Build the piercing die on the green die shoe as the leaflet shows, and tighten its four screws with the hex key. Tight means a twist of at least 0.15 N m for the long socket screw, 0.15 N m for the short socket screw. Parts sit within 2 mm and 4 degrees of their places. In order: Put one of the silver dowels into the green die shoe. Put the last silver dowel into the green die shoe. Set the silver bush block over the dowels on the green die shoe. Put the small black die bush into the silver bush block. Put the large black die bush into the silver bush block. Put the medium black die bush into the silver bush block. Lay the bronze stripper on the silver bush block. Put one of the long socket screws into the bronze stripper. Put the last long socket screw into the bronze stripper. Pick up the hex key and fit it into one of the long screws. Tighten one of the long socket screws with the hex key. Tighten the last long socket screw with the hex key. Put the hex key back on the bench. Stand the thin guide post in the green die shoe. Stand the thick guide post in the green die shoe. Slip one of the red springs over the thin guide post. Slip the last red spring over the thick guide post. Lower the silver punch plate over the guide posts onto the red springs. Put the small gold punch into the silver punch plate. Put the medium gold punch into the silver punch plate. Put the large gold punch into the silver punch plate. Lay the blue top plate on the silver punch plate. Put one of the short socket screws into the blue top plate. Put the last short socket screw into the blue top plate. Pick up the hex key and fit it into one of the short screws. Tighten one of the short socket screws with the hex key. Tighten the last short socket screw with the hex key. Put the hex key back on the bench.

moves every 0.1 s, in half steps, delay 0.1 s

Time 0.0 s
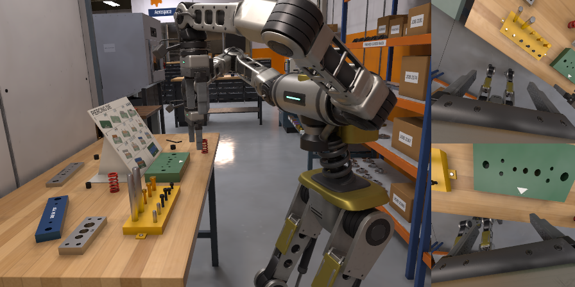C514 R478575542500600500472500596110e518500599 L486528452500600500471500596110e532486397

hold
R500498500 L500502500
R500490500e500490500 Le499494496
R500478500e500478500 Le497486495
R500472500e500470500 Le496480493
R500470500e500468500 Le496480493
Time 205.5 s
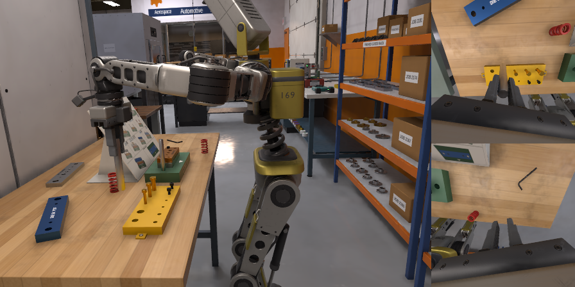C514 R463550647500600500473500596018e528512675 L428556456501600500533500594020e491510422

B504500495
B498500482
L502496502 B498500466
R498502502 B499500451
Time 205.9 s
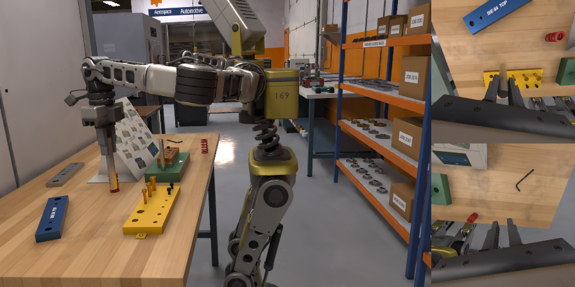C514 R468550650500600500478500598018e533512675 L423556462500600500538500593020e484510425

R500502502 B500500440
R504500501 L502496502 B501500433
L500498502 B501500430
L498498502 B500500432
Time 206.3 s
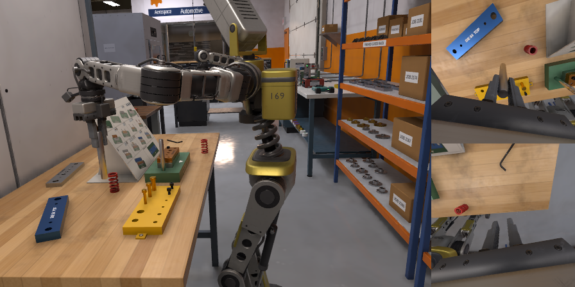C514 R490550662500600500498500600018e559512674 L409556487501600500555500584020e462510438

B500500439
L502496500500500502500 B500500449
B500500462
L500498498 B500500477
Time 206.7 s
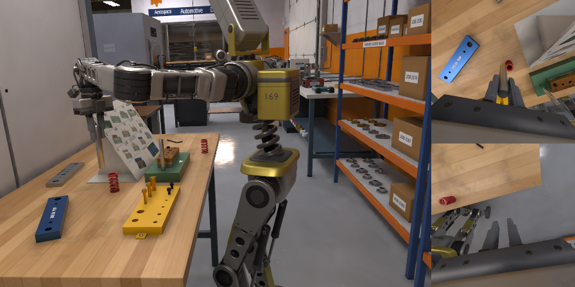C514 R509550669500600500513500599018e579512669 L402556508500600500568500574020e446510451

L502498498
R498498498 L501498496
hold
hold
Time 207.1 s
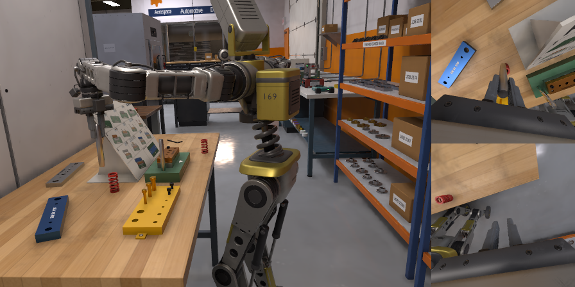C514 R511550669500600500515500599018e581512668 L401556509500600500568500573020e445510452

R500502502
hold
hold
L500476500
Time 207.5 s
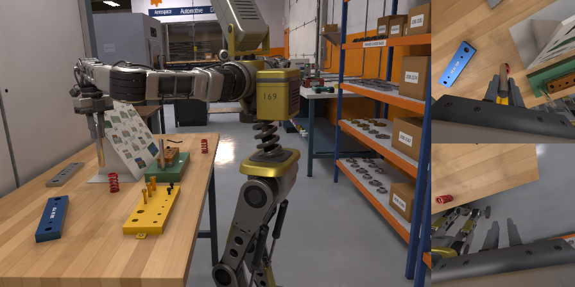C514 R511550669500600500515500599018e581512668 L401556509500600500569500573020e445510452

L502450502
L505424505
L509414514
L527430541500502500500
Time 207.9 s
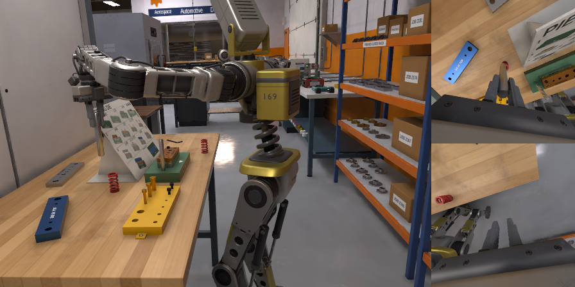C514 R511550669500600500515500599018e581512668 L402542511500600500569500573020e443507455

L548458567
L559490583500504500500e479478535
L562512587500504500500
L562522587500504500500
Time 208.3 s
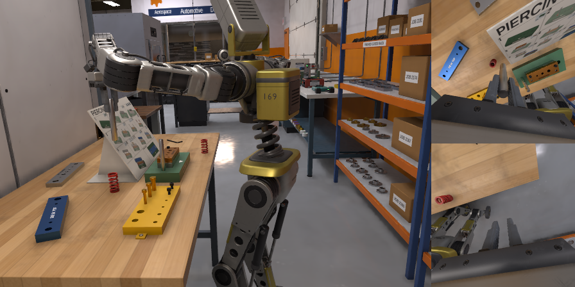C514 R511550669500600500515500599018e581512668 L414538527500600500570500571020e439503462

L562524587500504498500
L563524589
L563524589500504500500e473486565
L563524589e476484575
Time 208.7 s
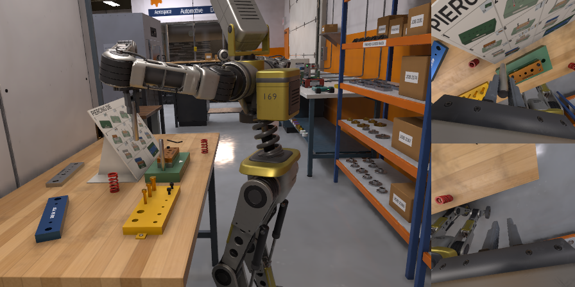C514 R511550669500600500515500599018e581512668 L427544546500600499572501569020e433501475

L562522587500504500500e478486579
L562524587
L560524587502504498500
L560528587502504500500
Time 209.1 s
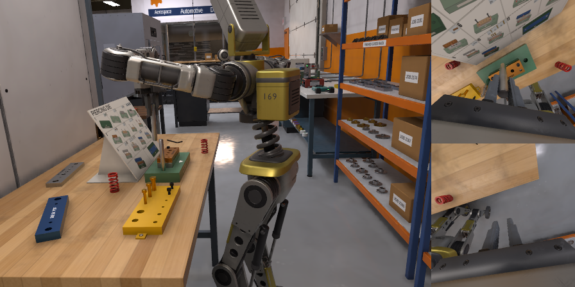C514 R511550669500600500515500599018e581512668 L441549565500600499574500567020e429499494

L557532584500504500500
L545548566e501510578
L532562544e499522551
L515560523e498526527
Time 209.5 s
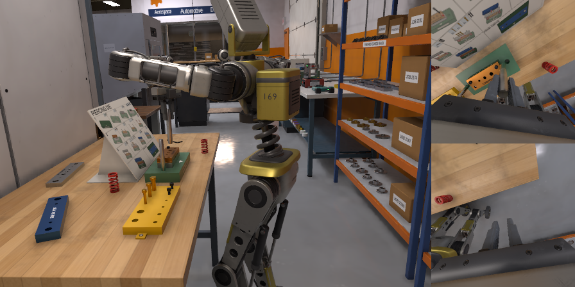C514 R511550669500600500515500599018e581512668 L451560579500600499575501566020e428502511

L506546509502502500500e499520513
L500524502
hold
hold
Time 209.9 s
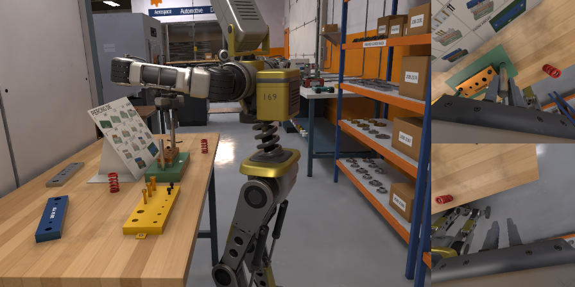C514 R511550669500600500515500599018e581512668 L452566580501600500576500565020e428505513

L500506498
L500514498
L502516498
L500516500
L500520500
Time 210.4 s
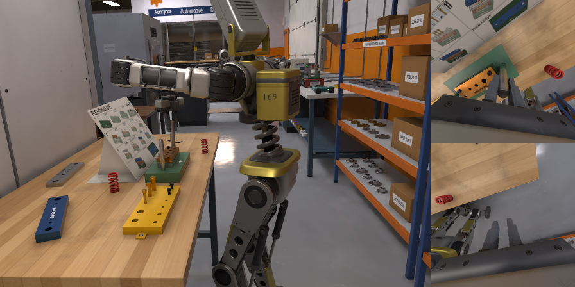C514 R511550669500600500515500599018e581512668 L452569580500600500576500565020e428507513

L500526500
L500524500
L500520500
L500510500
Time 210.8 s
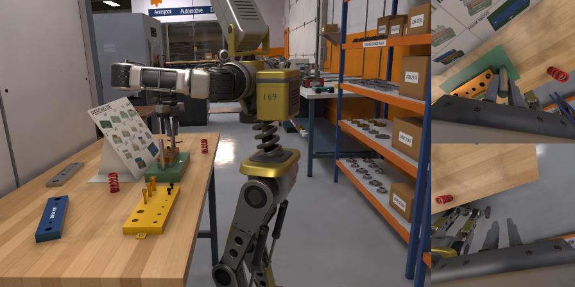C514 R511550669500600500515500599018e581512668 L452575580500600500576500565020e427510513

hold
L502500500
hold
L500502500500500500511
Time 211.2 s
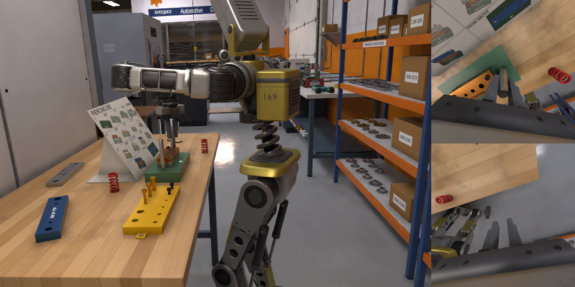C514 R511550669500600500515500599018e581512668 L452576580500600500576500565020e427510513

hold
L500502500
hold
L500496500
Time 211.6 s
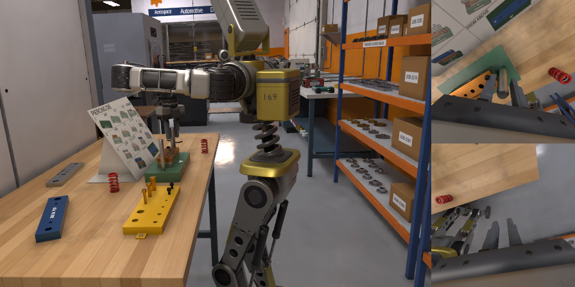C514 R511550669500600500515500599018e581512668 L452576580500600500576500565031e427510513

L500480500
L500460500
L500448500
L500444500
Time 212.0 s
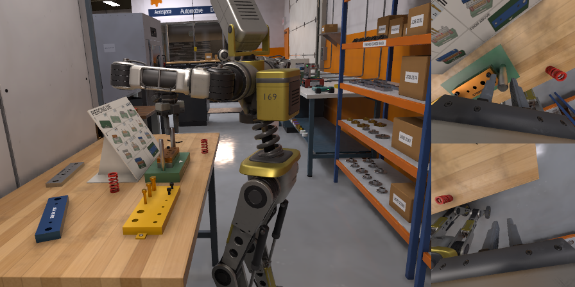C514 R511550669500600500515500599018e581512668 L452569580500600500576500565031e428507512

L503438503500502500500
L508436510500506500500e508462508
L526456527500518500500
L542486544500530500520
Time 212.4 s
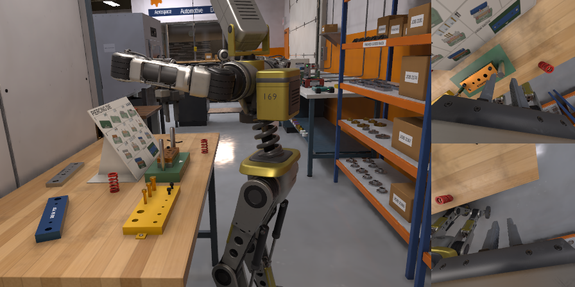C514 R511550669500600500515500599018e581512668 L454556583500600500580500560031e429500515

L551520554500538500500
L553544556500540500500
L553554556500538500500
L553556556500538500500
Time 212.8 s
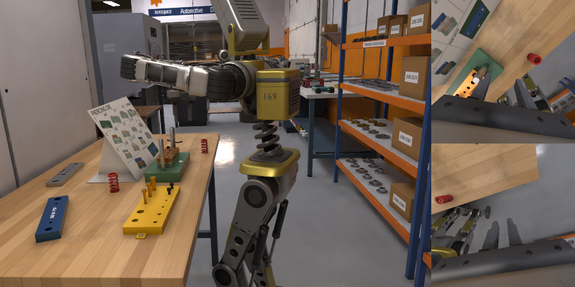C514 R511550669500600500515500599018e581512668 L466564595500600499594500535051e433504531

L553556556502540500500e532526571
L553554556502538500500
L550550552502536500500
L545546547502532500500
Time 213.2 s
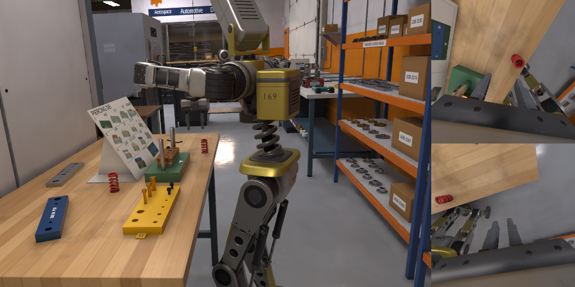C514 R511550669500600500515500599018e581512668 L477575607500600500600500507051e441511545

L534536535500526500500
L524526525500518500500
L511512514502510502500
L503504505
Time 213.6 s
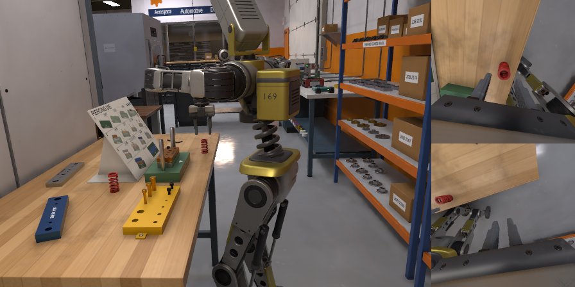C514 R511550669500600500515500599018e581512668 L483581612500600500600500493051e446515552

L500500500
hold
L500502498
L500514500
L500528500
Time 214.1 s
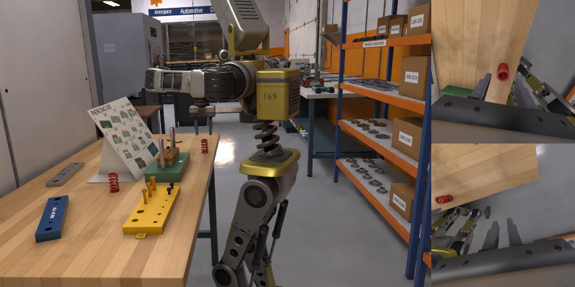C514 R511550669500600500515500599018e581512668 L483582612500600500600500493051e446516552

L500536500
L500538500
L502534500
L500528500
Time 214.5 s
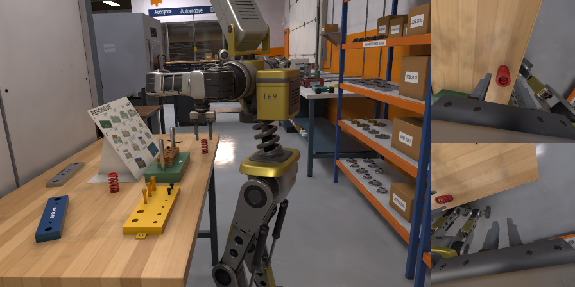C514 R511550669500600500515500599018e581512668 L483590612500600500600500493051e446520552

L500516500
hold
hold
L500500500500500498460
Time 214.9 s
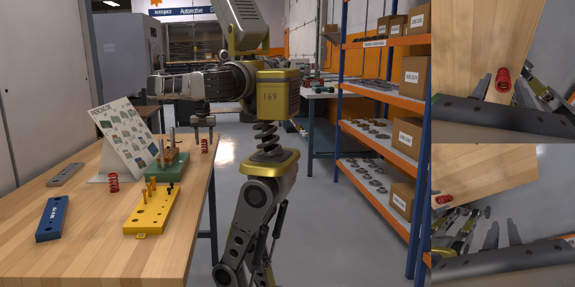C514 R511550669500600500515500599018e581512668 L483592612500600500600500493051e446521552

L500500500500500498460
L500500500500500500467
hold
hold
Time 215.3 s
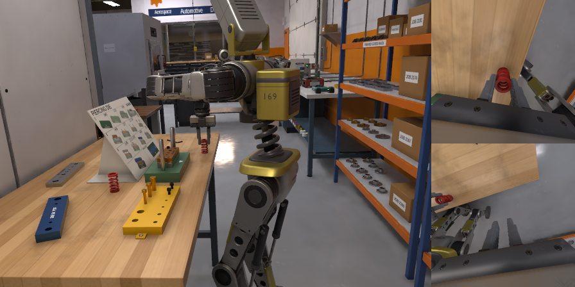C514 R511550669500600500515500599018e581512668 L483592612500600500600500493030e446521552

hold
L499480496
L495460489e490470492
L485450469
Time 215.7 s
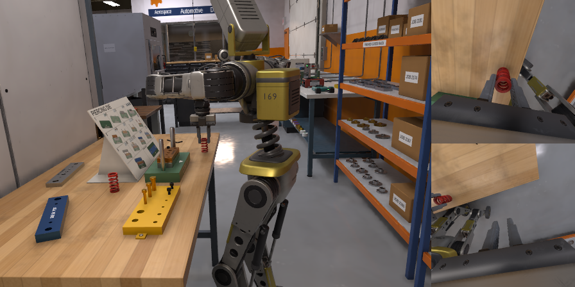C514 R511550669500600500515500599018e581512668 L483588611500600500600500493030e445518551

L476450446
L470452427
L465456416
L465458414
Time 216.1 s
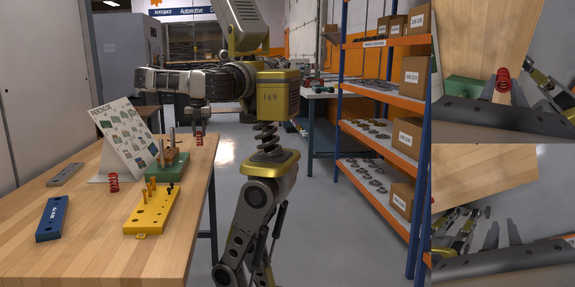C514 R511550669500600500515500599018e581512668 L476578597500600501600500493030e436512538

L462460412e465468416
L462458412
L464458412
L465460414
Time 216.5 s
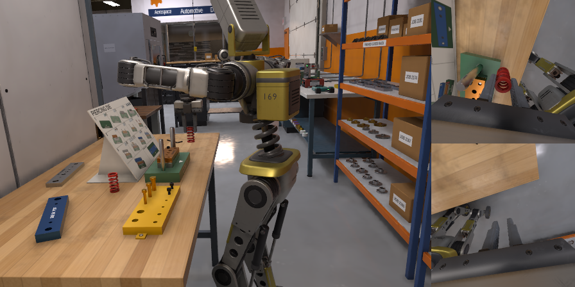C514 R511550669500600500515500599018e581512668 L468569578500600501600500493030e429506518

L463458414
L462458412
L464458412e506480390
L464460412
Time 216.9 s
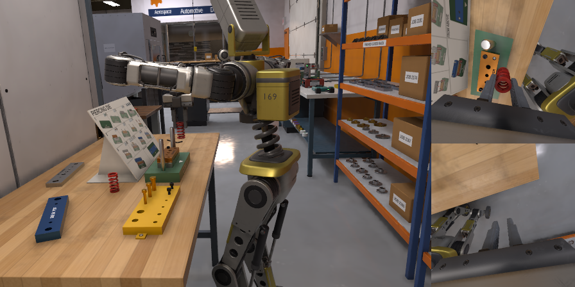C514 R511550669500600500515500599018e581512668 L461560559500600501600500493030e428502494

L463460414
L462458412
L463458414
L466468419
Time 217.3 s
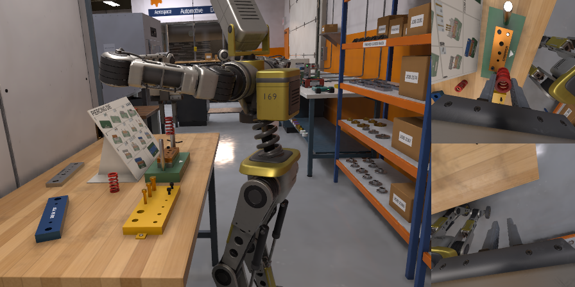C514 R511550669500600500515500599018e581512668 L453551541500600501600500493030e434502471

L470480431
L480504455
L491524479
L497522495500500502500
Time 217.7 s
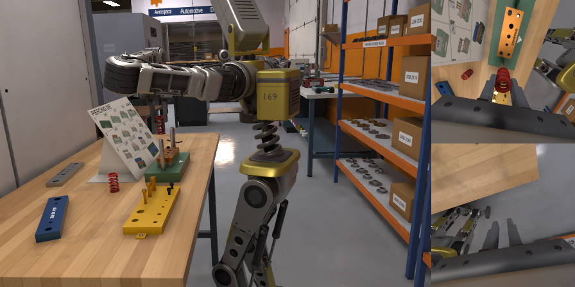C514 R511550669500600500515500599018e581512668 L449551530500600500600500493030e440506459

hold
hold
hold
L500506502498500498500
L500514500
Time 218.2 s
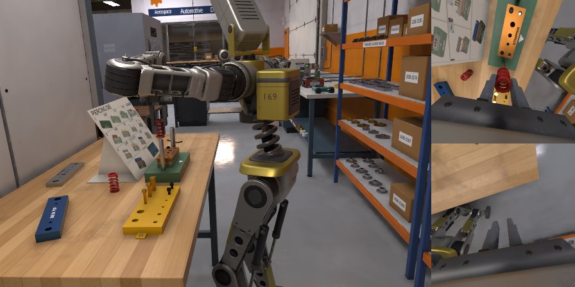C514 R511550669500600500515500599018e581512668 L448553530499600501600501493030e440507459

L500520500
L500522500
L500532500
L500546500e501510494
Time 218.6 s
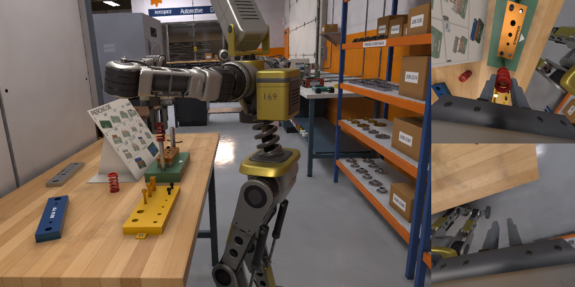C514 R511550669500600500515500599018e581512668 L448557530500600500600500493030e440509459

L500556500
L500562500
L500564500
L500562500
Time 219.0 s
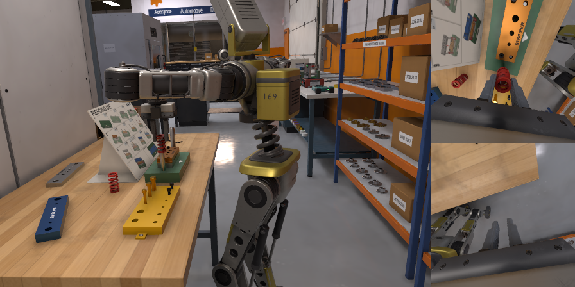C514 R511550669500600500515500599018e581512668 L448570530500600500600500493030e440513459

L500556500
L500546500
L500534500
L500524500
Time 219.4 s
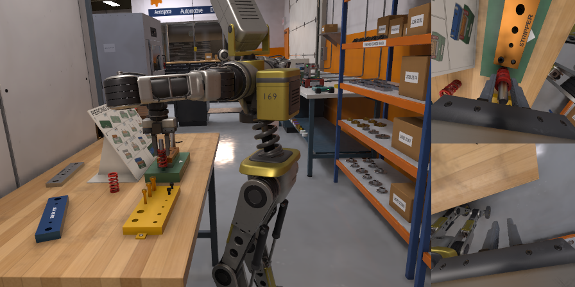C514 R511550669500600500515500599018e581512668 L448581530500600500600500493030e439517460

L500512500
hold
hold
L500502500500500500512
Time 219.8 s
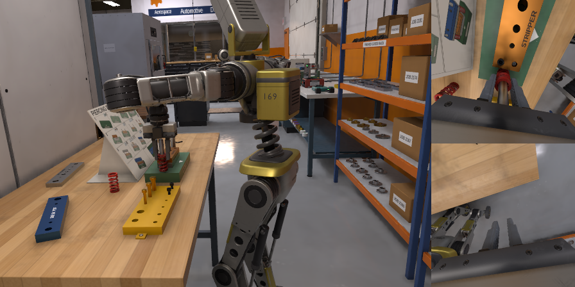C514 R511550669500600500515500599018e581512668 L448584530500600500600500493030e439518460

hold
hold
hold
L500488500
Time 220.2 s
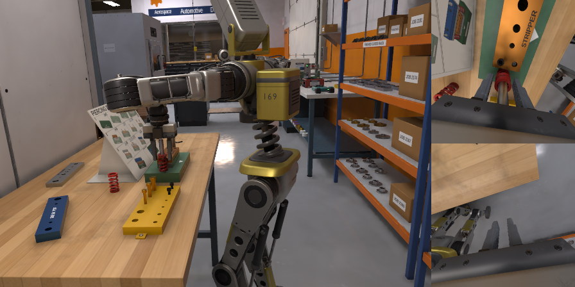C514 R511550669500600500515500599018e581512668 L448584530500600500600500493042e439518460

L500470500
L500450500
L500438500
L498424498e505468495
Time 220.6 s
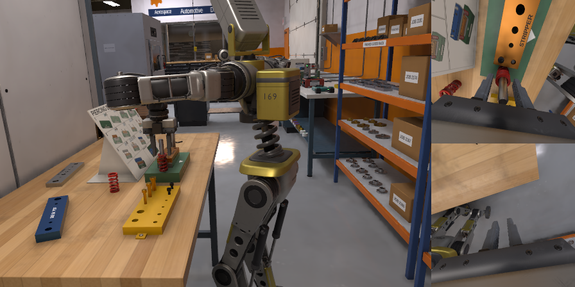C514 R511550669500600500515500599018e581512668 L448576530500600500600500493042e440515459

L493408495e507462496
L472424484
L441468466
L420512454500498498508
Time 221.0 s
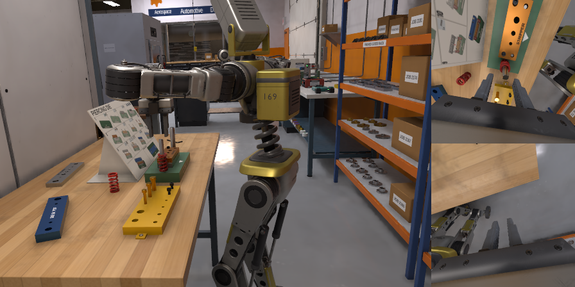C514 R511550669500600500515500599018e581512668 L444560528500600500600500492042e443510454

L417544451
L420558452
L420562452
L420560454
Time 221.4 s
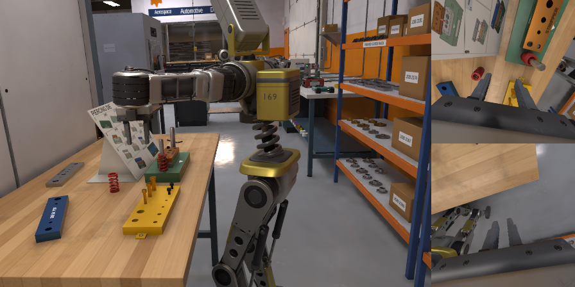C514 R511550669500600500515500599018e581512668 L427569518501600500600499493050e448515448

L425556457
L439546464
L455534473
L472522484
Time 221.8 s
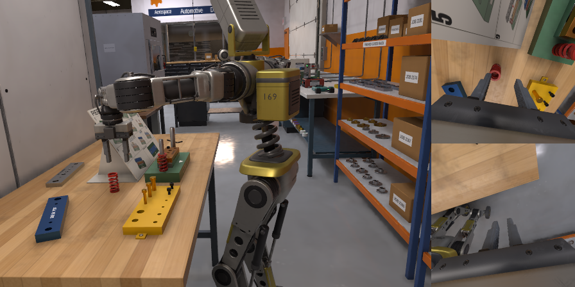C514 R511550669500600500515500599018e581512668 L412579509501600500600499493050e449517448

L488510492
hold
hold
L500514502
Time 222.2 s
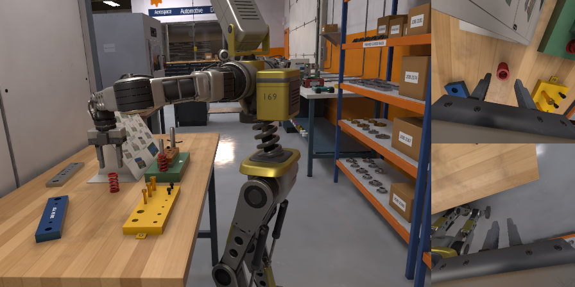C514 R511550669500600500515500599018e581512668 L410581508501600500600499493050e449517448

L500528502
L500538500
L500538500e493502506
L500534500e493498506
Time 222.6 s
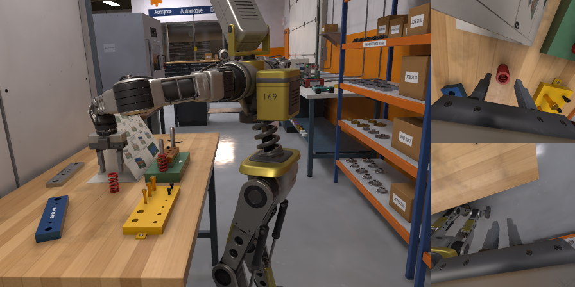C514 R511550669500600500515500599018e581512668 L410588508501600500600499493050e448518449

L500528500
L500516500
hold
hold
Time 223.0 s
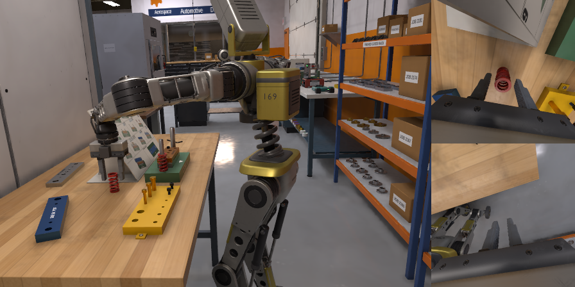C514 R511550669500600500515500599018e581512668 L410592508500600500600500493050e447518450

L500500500500500500460
L500500500500500500460
L500500500500500500461
hold
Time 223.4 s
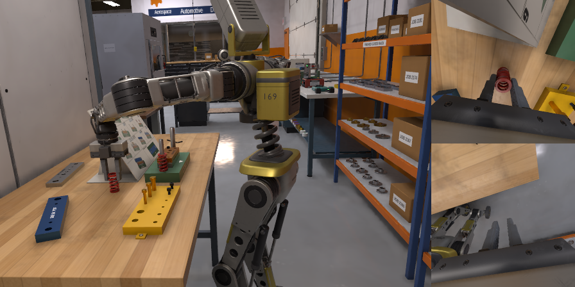C514 R511550669500600500515500599018e581512668 L410592508500600500600500493031e447518450

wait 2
L500478500
L500454502
L503430505
L508416510
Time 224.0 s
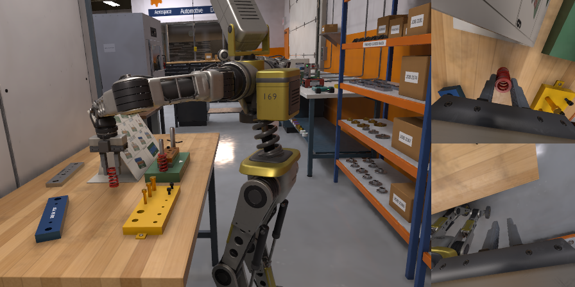C514 R511550669500600500515500599018e581512668 L410584508500600500600500493031e448517448

L524416527
L543426546
L557444561
L563462570
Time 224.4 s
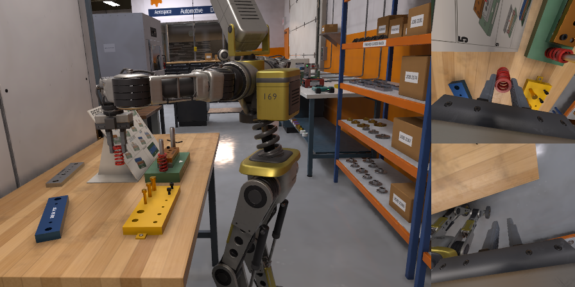C514 R511550669500600500515500599018e581512668 L418568517500600500600500493031e446514451

L568472575e465478545
L568474577
L565472580
L561472583
